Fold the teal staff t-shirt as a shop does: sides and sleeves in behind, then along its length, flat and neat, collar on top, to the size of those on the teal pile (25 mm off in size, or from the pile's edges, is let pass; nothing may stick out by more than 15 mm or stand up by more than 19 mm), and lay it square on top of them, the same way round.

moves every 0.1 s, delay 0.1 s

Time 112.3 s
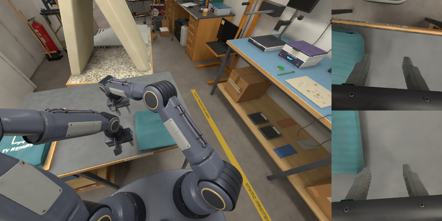C552 R438658366507600502404507474051e497577323 L450658313507600502404507474051e425538268 E485552

hold
L501500500
hold
hold
hold
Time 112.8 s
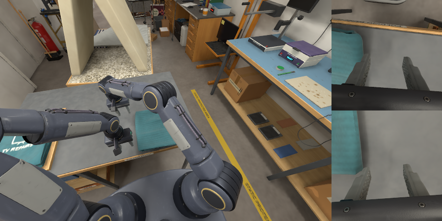C552 R437658366507600502404507474051e496577323 L450658313507600502404507474051e425538268 E485552

hold
hold
R502499500 L502499500
L503499500
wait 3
R506503500500500499500 L505502500
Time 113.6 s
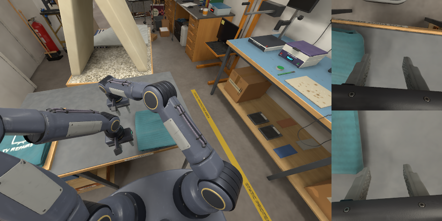C552 R437658366507600502404507474051e496577323 L451658313507600502404507474051e425538268 E485552

R512506501 L510505501500500499500
R515507502500500499500 L513507501
R514506502 L513506501501500499500
R513506501500500499500 L513506501501500499500
